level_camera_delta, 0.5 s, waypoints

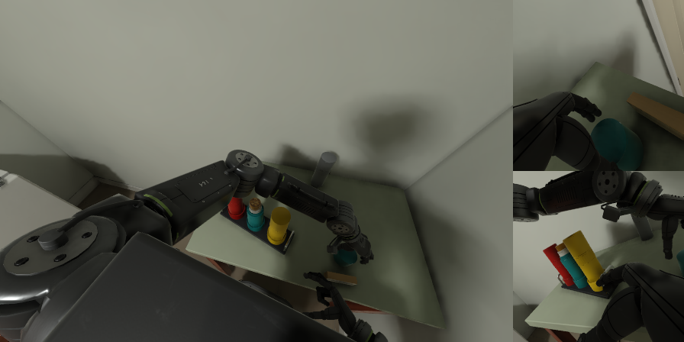R 137 575 26, -92 34 21, 22 0 98, 77, tips 13 -6 105, 20 84 105, 5 84 105, -8 34 55, -18 32 50. L 308 615 138, 0 100 0, -90 0 43, 73, tips 13 4 105, 20 -81 106, 6 -82 106, -8 -34 55, -18 -33 50. Base. Head 23 52. Camera 677, 0 78 62, 100 0 0

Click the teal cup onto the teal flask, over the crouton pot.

R500500500500500500500t500499500i500500500m500500500r500501499l500500500 L500523501500500500486t500494500i500507500m500507500l500500500 B500500500
